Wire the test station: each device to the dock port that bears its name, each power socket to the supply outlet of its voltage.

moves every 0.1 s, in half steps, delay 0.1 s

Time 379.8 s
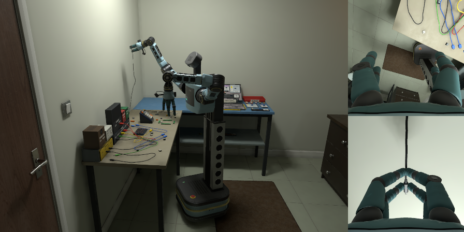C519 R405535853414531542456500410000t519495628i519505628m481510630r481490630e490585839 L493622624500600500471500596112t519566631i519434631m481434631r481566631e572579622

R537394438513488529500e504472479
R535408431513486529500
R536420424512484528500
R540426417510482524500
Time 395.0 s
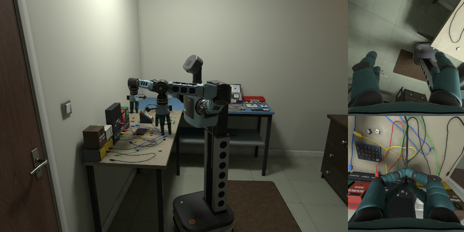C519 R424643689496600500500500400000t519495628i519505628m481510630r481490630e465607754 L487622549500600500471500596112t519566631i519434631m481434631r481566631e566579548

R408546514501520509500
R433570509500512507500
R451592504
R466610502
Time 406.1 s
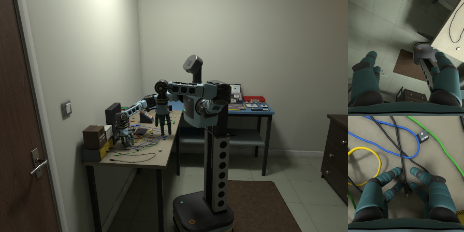C519 R417700668523597492468500405018t519483631i519517632m481515631r481485631e457632728 L487622549500600500471500596112t519566631i519434631m481434631r481566631e566579548

R504498500t500499500i500501500m500502500r500498500
R504484500501500502500e498492492
R504466500501498506500e494482499
R506458499505494516500e496474509
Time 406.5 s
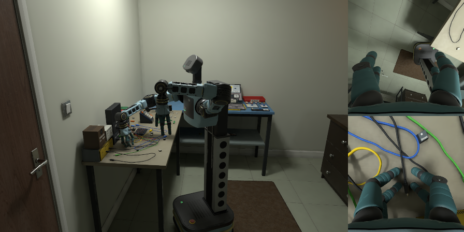C519 R417699668522597493468500405021t519481631i519518631m481517631r481483631e457632728 L487622549500600500471500596112t519566631i519434631m481434631r481566631e566579548

R509458499508490528500t500501500i500499500
R509466499510490531500
R507476500509492530500
R506486499507494519500
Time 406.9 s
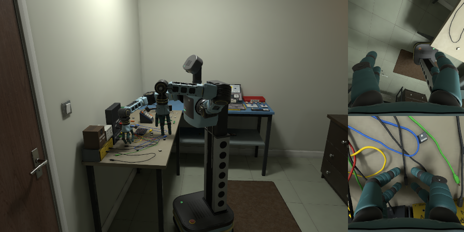C519 R417692668507600498472500404019t519482631i519517631m481518631r481482631e456626732 L487622549500600500471500596112t519566631i519434631m481434631r481566631e566579548

hold
hold
hold
R503516501499496498500
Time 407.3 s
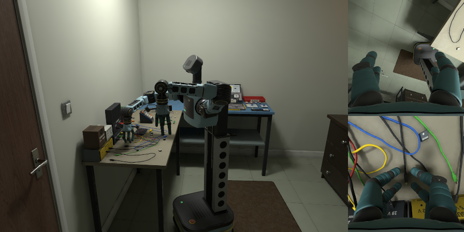C519 R417691668501600500474500403019t519482631i519517631m481518631r481482631e456625733 L487622549500600500471500596112t519566631i519434631m481434631r481566631e566579548

R501532502499494498500
R501548502499494498500
R501550502500496500500
R503544501
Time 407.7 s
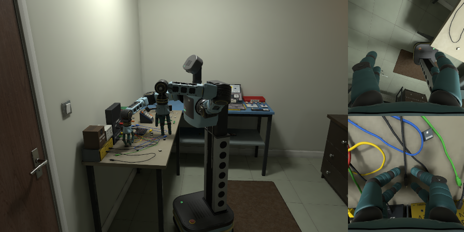C519 R417697669502600499477500403019t519482631i519517631m481518631r481482631e457627733 L487622549500600500471500596112t519566631i519434631m481434631r481566631e566579548

R504532500
R504518500
R504508500
hold
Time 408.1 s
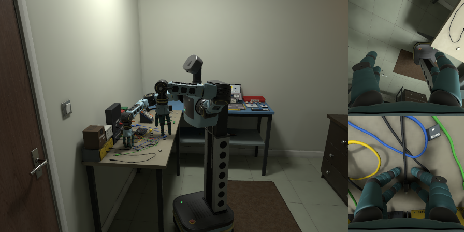C519 R417702669502600500478500403019t519482631i519517631m481518631r481482631e457630732 L487622549500600500471500596112t519566631i519434631m481434631r481566631e566579548

Rt500505500i500494500m500495500r500505500
hold
Rt500505500m500494500r500505500
Rt500501499i500498499m500498499r500502499
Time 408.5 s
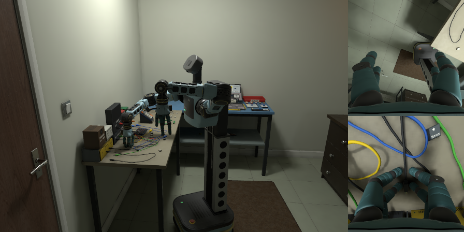C519 R416702669501600500478500403010t519486631i519513631m481515631r481485631e457630732 L487622549500600500471500596112t519566631i519434631m481434631r481566631e566579548

R504504500t500505498i500492497m500492497r500508497
Rt500510496i500485493m500485493r500516493
Rt500514494i500479489m500479489r500522489
Rm500479490r500521490
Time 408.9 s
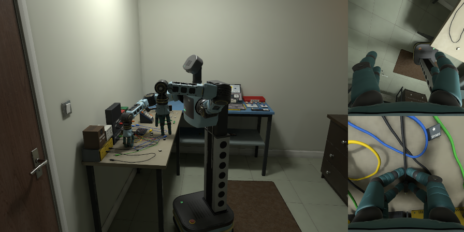C519 R416702669502600500478500403001t519491630i519508630m481511630r481489630e457630732 L487622549500600500471500596112t519566631i519434631m481434631r481566631e566579548

Rm500480490
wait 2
R501488497500498500500t500517491i500474484m500473484r500528484
R496472498t500521488i500468478m500467478r500533478
R489450493t500528481i500460466m500459466r500541466
R483440492499496503500t500529480i500459464m500458464r500542464
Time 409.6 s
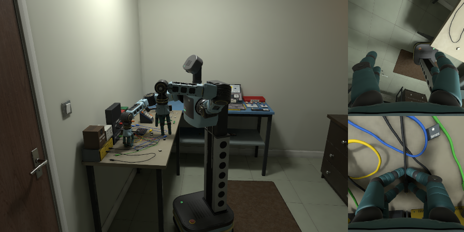C519 R416700668502600500478500402000t519491629i519507629m481510630r481490630e457629732 L487622549500600500471500596112t519566631i519434631m481434631r481566631e566579548

R467448485500494504500
R453468477501492506500
R441494473501490506500i500460464
R440514471502490508500e494504422
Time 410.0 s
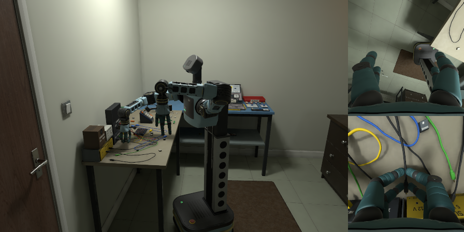C519 R410692666500600500481500402000t519491629i519507629m481510630r481490630e456626729 L487622549500600500471500596112t519566631i519434631m481434631r481566631e566579548

R450526476502490508500
R466528483
R484520493
R496510498
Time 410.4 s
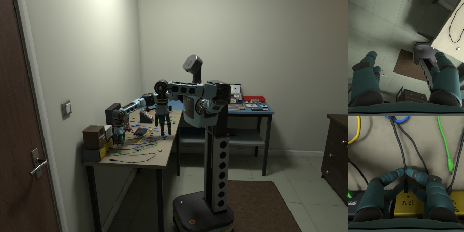C519 R401695662497600501487500401000t519491629i519507629m481510630r481490630e455627718 L487622549500600500471500596112t519566631i519434631m481434631r481566631e566579548

hold
hold
hold
hold
R504500500499498503500
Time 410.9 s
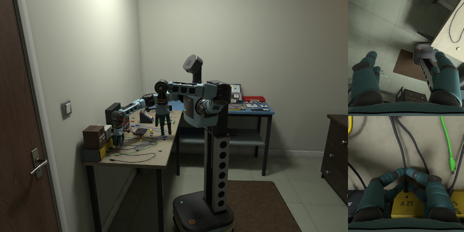C519 R400696662496600501487500401000t519491629i519507629m481510630r481490630e455627717 L487622549500600500471500596112t519566631i519434631m481434631r481566631e566579548

R502500499499496503500
R497500499
R494500499
R494500499
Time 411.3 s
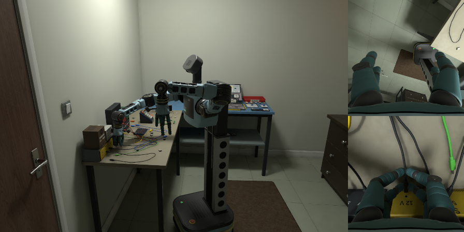C519 R399696662495600500489500401000t519491629i519507629m481510630r481490630e455627717 L487622549500600500471500596112t519566631i519434631m481434631r481566631e566579548

R496498500
R498498501
R498498504
R497500502
